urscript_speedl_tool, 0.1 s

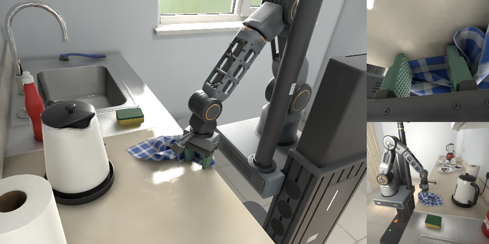R 84 544 645, 0 100 0, -83 0 56, 50. Camera 557, 4 54 84, 100 -7 0

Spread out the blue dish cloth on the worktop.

speedl(in_tool([0.002, 0.004, -0.105, 0.00, 0.00, 0.00]), a=5)
rq_move(120)
